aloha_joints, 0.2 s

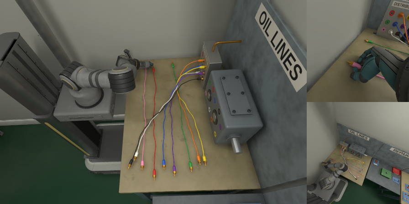R joints 31 70 65 142 26 -59 -27, 344 269 2, 1 54 -84, 100 -2 0, 9, tips 15 24 91, 15 55 92, 6 36 62. Torso joints 570. Base. Camera 431 -516 810, -5 54 -84, 100 -1 -7
[0.536, 1.220, 1.127, 2.486, 0.457, -1.030, -0.475, 0.11, 0.015, 0.024, 0.091, 0.015, 0.055, 0.092, 0.006, 0.036, 0.062, 0.570, 0.000, 0.000, 0.000]

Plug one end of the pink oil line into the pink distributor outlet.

[0.523, 1.237, 1.105, 2.476, 0.433, -1.036, -0.468, 0.12, 0.015, 0.024, 0.091, 0.015, 0.055, 0.092, 0.006, 0.036, 0.061, 0.570, 0.000, 0.000, 0.000]
